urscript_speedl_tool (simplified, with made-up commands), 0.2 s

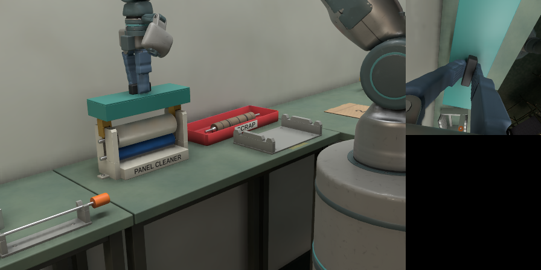R -162 244 1210, 0 100 -1, 67 0 -74, 17. Base. Camera 454, -1 30 96, 100 3 0

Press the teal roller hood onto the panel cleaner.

speedl(in_tool([0.001, 0.000, 0.024, 0.02, 0.00, -0.02]), a=5)
rq_move(232)
set_base([0.000, 0.000, 0.00])
